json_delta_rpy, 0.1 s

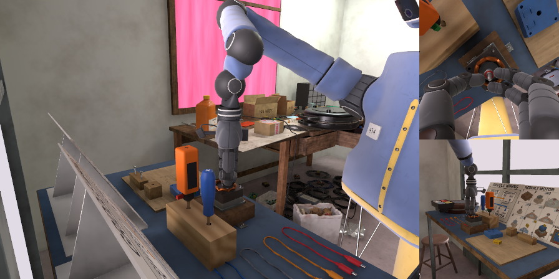R 591 2 99, 1 -1 -100, -14 -99 0, 9, tips 0 -19 159, 15 18 160, -15 8 159. Base. Camera 686 665 401, -6 -96 -26, -100 7 0

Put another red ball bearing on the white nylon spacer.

{"arm": {"grip": 0.07, "thumb": {"thumb_x": 0.0, "thumb_y": -2.0, "thumb_z": 0.1}, "index": {"index_x": 0.0, "index_y": 2.0, "index_z": 0.0}}}
